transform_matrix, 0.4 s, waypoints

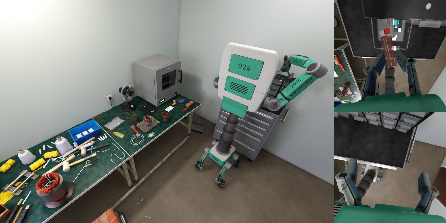R 461 -181 642, 26 1 -97, 6 -100 0, 116. L 568 51 574, -1 0 -100, 31 -95 0, 23. Base. Camera -1432 -455 1351, 54 58 -61, 73 -68 -1
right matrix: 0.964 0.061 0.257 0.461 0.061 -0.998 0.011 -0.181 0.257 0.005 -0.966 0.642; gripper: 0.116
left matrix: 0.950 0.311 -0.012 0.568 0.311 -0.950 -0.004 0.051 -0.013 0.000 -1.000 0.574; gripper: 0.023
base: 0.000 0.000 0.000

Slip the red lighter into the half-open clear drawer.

right matrix: 0.964 0.062 0.257 0.460 0.061 -0.998 0.012 -0.181 0.258 0.004 -0.966 0.642
left matrix: 0.945 0.322 0.060 0.596 0.322 -0.947 0.019 0.053 0.062 0.001 -0.998 0.545; gripper: 0.000
